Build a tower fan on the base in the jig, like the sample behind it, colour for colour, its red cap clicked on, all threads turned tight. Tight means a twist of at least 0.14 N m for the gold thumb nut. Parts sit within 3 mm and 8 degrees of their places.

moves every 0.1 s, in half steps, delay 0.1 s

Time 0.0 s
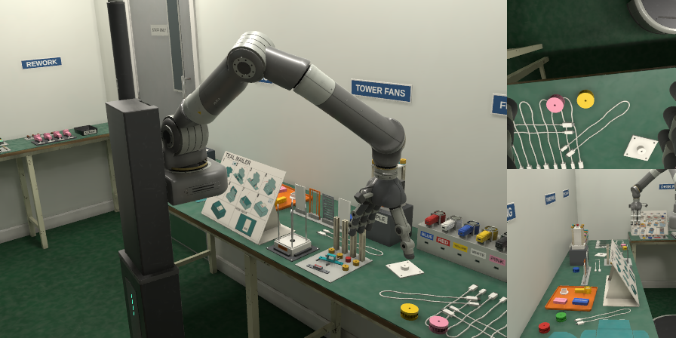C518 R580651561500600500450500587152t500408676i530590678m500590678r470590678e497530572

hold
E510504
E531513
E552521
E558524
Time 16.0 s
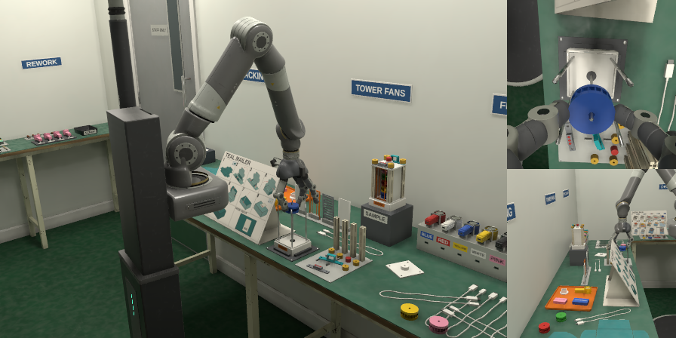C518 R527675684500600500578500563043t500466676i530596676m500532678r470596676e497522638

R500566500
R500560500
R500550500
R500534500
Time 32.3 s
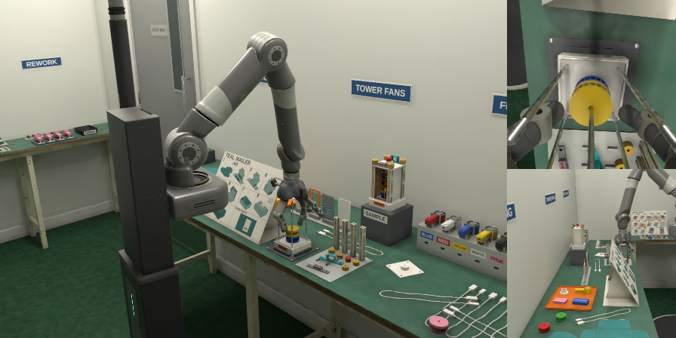C518 R527693684500600500577500564058t500459675i530624658m500540678r470623658e508533649

hold
R500482500
R500458500
R498428499
R499406498
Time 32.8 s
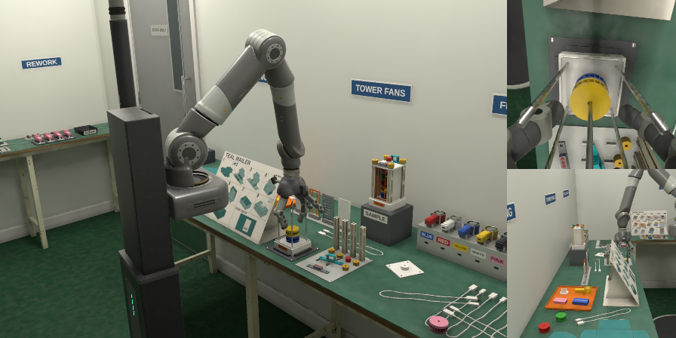C518 R527688684500600500577500564058t500458675i530625657m500540678r470624657e506530646

R500396500
R500396500
R500396500
R500396500
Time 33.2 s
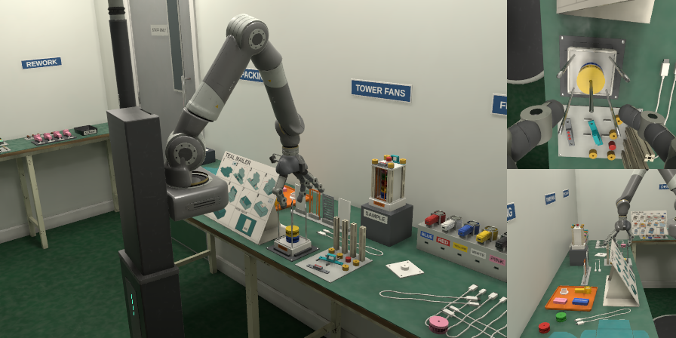C518 R527666684501600500577499564058t500458675i530624657m500540678r470624657e492518636

R500402500
R501416502
R501440502
R500464500
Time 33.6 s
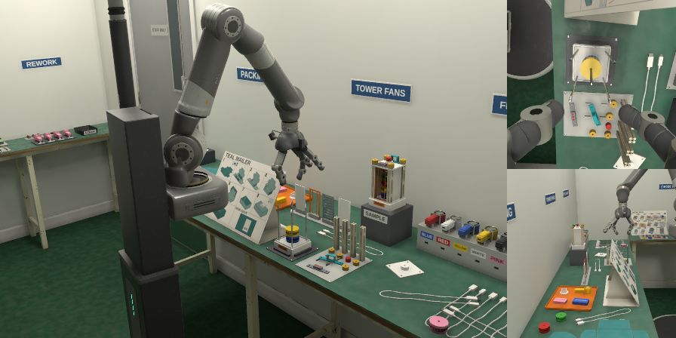C518 R527645684501600500577499564058t500458675i530624657m500540678r470624657e475510632

R500484500
hold
hold
hold
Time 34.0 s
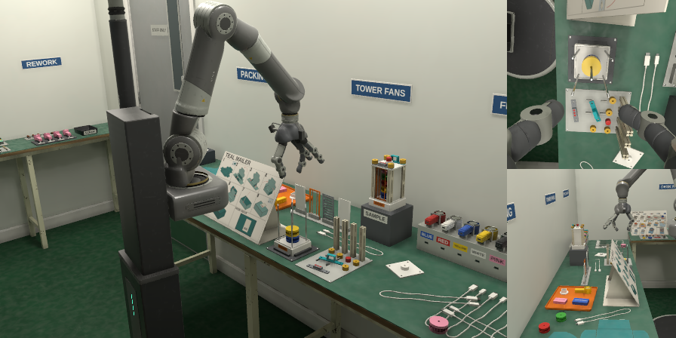C518 R527640684500600500577500564058t500458675i530624657m500540678r470624657e471509631

hold
B498500505
B495500514
B492500524
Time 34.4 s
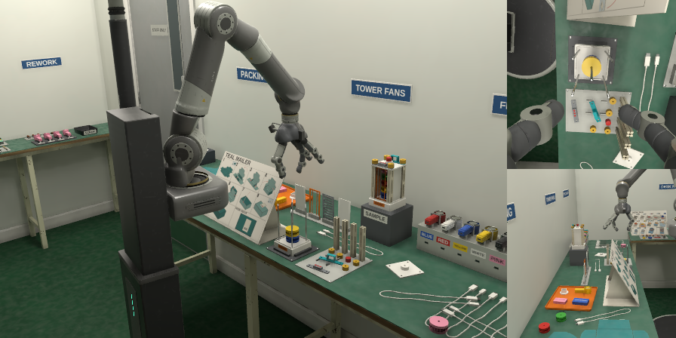C518 R527640684500600500577500564058t500458675i530624657m500540678r470624657e471509631

B489500534
B485499543
B482499551
R497498501 B480499557
